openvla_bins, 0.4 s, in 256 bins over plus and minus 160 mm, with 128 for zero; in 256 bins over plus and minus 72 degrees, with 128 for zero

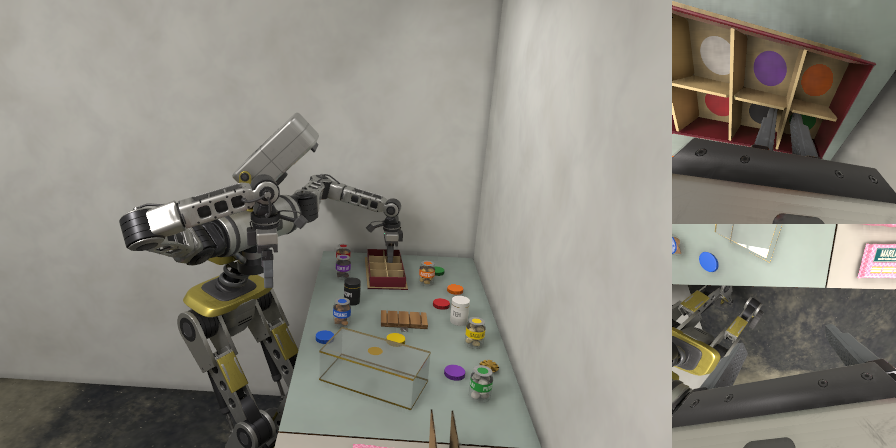R -167 116 1384, -2 94 35, 17 34 -92, 110. L 210 134 2224, -1 94 35, 1 -35 94, 20. Base. Camera 938, 2 -94 -35

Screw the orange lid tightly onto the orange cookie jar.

128 128 128 128 128 128 255 128 121 125 128 128 129 47 128 128 128
